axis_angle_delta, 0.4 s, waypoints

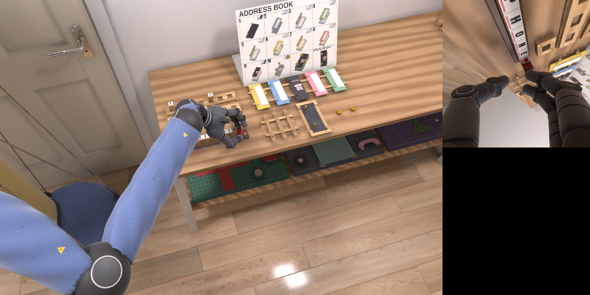R 856 -65 85, 65 10 -76, 26 91 34, 26, tips 0 -24 176, 15 25 177, -15 23 178. Base. Camera 667 -684 1067, 10 50 -86, 98 -22 -2

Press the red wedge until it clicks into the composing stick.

position: -0.1 -0.1 0.7; rotation: -0.96 0.26 -0.02 1.2; gripper: 6.3; thumb: 0.0 -2.3 0.0; index: 0.0 2.4 0.3; middle: 0.0 2.3 0.0
base: 0.0 0.0 0.0
